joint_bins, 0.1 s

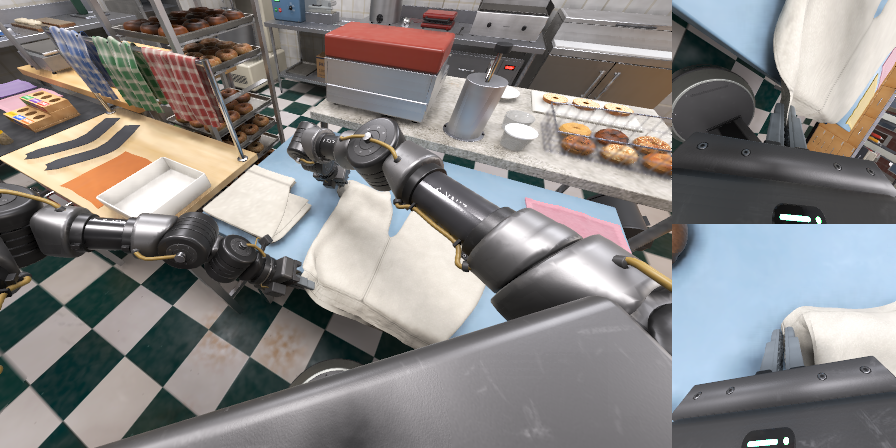R joints 87 -8 -127 34 -70 -8 -9, 732 -192 857, 38 -44 -82, -57 -80 17, 6. L joints 86 25 -115 122 -26 -9 -22, 364 -7 866, -12 -65 -75, -24 -71 66, 3. Torso joints 723. Base. Head -14 52. Camera 123 -18 1412, 60 -15 -78, -25 -97 0

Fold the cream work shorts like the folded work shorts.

128 128 128 128 128 128 128 6 128 128 128 128 128 128 128 0 128 128 128 128 128 128
